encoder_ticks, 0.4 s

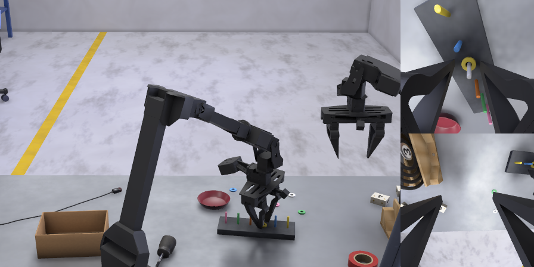R joints 56 39 36 0 105 59, 352 -37 196, 0 -1 -100, 5 100 -1, 66. L joints 48 20 102 -1 57 102, 343 165 29, 3 -1 -100, -80 59 -2, 33. Camera -895 383 782, 92 -5 -39, -6 -100 0
2687,2491,2462,2045,3248,2721,66,2589,2272,3210,2037,2696,3204,33

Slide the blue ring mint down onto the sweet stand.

2687,2491,2462,2045,3248,2721,66,2586,2255,3161,2037,2765,3200,34
